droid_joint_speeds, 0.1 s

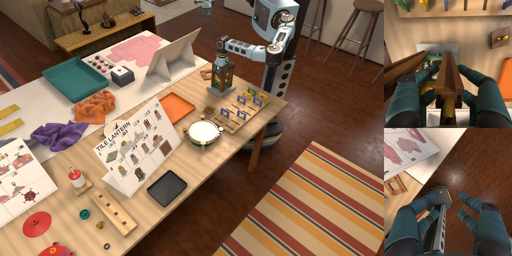R joints 98 82 -86 124 -83 99 -29, 379 -320 275, 1 0 -100, -31 -95 -1, 36, tips 19 -26 131, 19 26 131, -19 26 131, -19 -25 131. L joints 75 55 -84 110 -100 87 85, 443 210 149, 0 0 -100, 87 49 0, 30, tips 19 23 131, 19 -23 131, -19 -9 128, -19 9 127. Torso joints 745. Base. Camera 979 1539 1157, -17 -67 -72, -97 26 -1

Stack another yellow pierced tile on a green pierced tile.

[0.00, 0.00, 0.00, 0.00, 0.00, 0.00, 0.00, 0.68, 0.000, 0.000, 0.000, 0.000, 0.000, 0.000, 0.000, 0.000, 0.000, 0.000, 0.000, 0.000, 0.00, 0.00, 0.00, 0.00, 0.00, 0.00, 0.00, 0.73, 0.000, 0.000, 0.000, 0.000, 0.000, 0.000, 0.000, -0.140, 0.073, 0.000, 0.135, 0.068, 0.000, 0.000, 0.000, 0.00]
